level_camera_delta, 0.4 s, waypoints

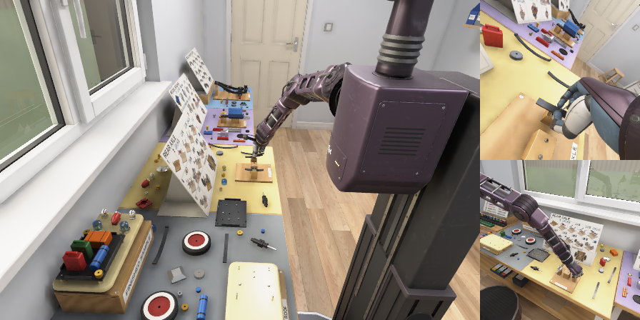R 85 674 1190, -18 98 -2, 7 3 100, 3, tips 14 26 91, 15 47 92, 6 37 57, -8 34 51, -18 34 46. Base. Camera 734, 2 50 86, 100 -3 0

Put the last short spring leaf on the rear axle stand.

R500502499500500500497t500503499i500498499m500500500r500500500l500500500 B500500500
